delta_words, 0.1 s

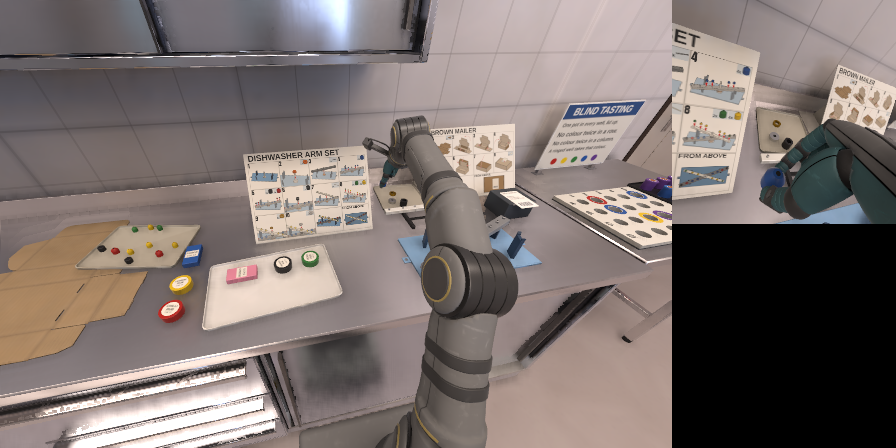R 138 330 630, -27 95 15, 47 0 88, 7, tips 13 26 104, 13 53 105, 6 37 56. Base. Camera 565, 0 61 80, 100 0 0

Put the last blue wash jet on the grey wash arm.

R right 0 tipaway 0 close 7t500505499i500495499m500500501 B494452501
